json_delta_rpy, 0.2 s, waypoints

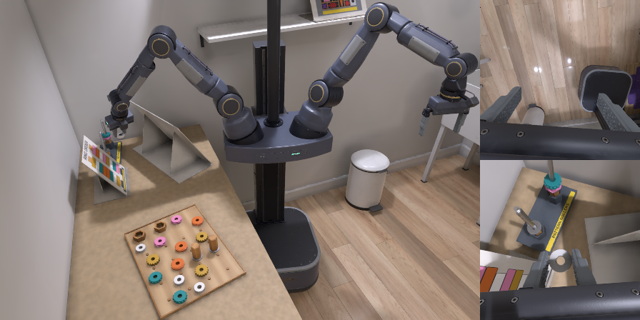R -46 -699 981, -40 -29 -87, -60 80 1, 33. L 388 497 1120, 0 0 -100, 0 -100 0, 110. Base. Camera 1331 -228 1730, -82 4 -57, 8 100 -5

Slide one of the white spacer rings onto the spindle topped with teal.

{"right": {"position": {"x": -40.4, "y": -34.1, "z": 13.5}, "rotation": {"roll": -0.2, "pitch": 0.1, "yaw": 0.2}, "grip": 0.00}, "left": {"position": {"x": 0.2, "y": 0.1, "z": -0.1}, "rotation": {"roll": 0.0, "pitch": -0.1, "yaw": 0.0}}}
